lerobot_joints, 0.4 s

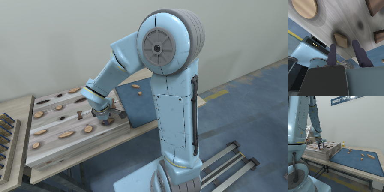R joints 10 15 40 128 -28 48 -33, 390 151 126, 2 0 -100, 88 -47 1, 38. Torso joints 399. Base. Camera 12 148 629, 63 -32 -71, -45 -89 0
{"j1.pos": 10.0, "j2.pos": 14.9, "j3.pos": 40.2, "j4.pos": 127.8, "j5.pos": -27.8, "j6.pos": 47.6, "j7.pos": -33.4, "grip.pos": 53, "t1.pos": 399.1, "forward.pos": 0.0, "left.pos": 0.0, "turn_left.pos": 0.0}

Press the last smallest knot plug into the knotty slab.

{"j1.pos": 20.7, "j2.pos": 11.5, "j3.pos": 39.1, "j4.pos": 127.0, "j5.pos": -24.0, "j6.pos": 51.1, "j7.pos": -48.7, "grip.pos": 46, "t1.pos": 399.1, "forward.pos": 0.0, "left.pos": 0.1, "turn_left.pos": 0.0}
